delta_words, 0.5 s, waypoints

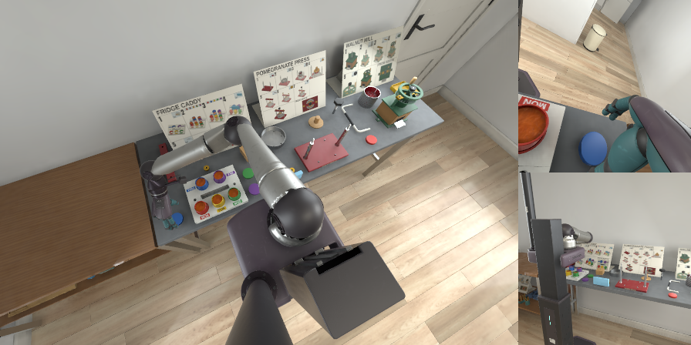R -364 834 192, 1 100 0, 7 0 -100, 89, tips 14 -5 125, 24 98 126, 6 99 126, -10 41 63, -22 40 58. Base. Camera 904, 0 90 43, 100 0 0

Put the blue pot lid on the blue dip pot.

R left 15 down 17 near 5 tipaway 0 open 1t500499500i500500500m500500500r500499503l501499502 B500500500
